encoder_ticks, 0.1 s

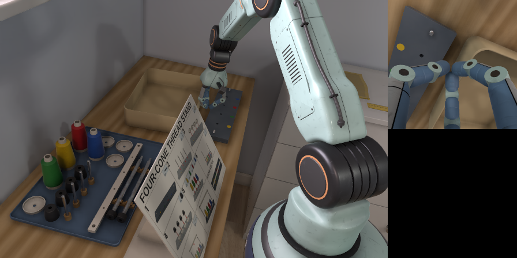R joints 58 43 88 13 46 -65, 303 -474 137, 6 4 -100, 100 -4 6, 3, tips 0 -12 144, 7 4 143, -7 4 143. Torso joints 305. Base. Camera 185 462 751, 13 -78 -61, -96 -24 10
2710,2541,3052,2191,2571,1314,3,0,-12,144,7,4,143,-7,4,143,305,0,0,2048

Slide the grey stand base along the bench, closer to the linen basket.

2742,2570,3066,2203,2531,1324,16,0,-16,147,14,8,147,-14,8,147,305,0,0,2048
